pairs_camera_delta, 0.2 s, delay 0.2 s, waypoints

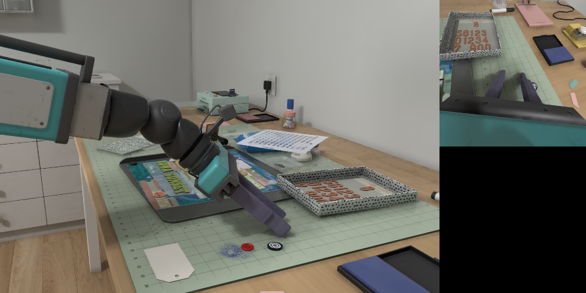R 104 130 706, 75 64 18, 0 27 -96, 42. Camera 336, 0 -96 -27

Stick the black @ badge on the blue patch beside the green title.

position x=+3 y=-8 z=-11 rotation rx=-0.1 ry=-0.3 rz=+0.2
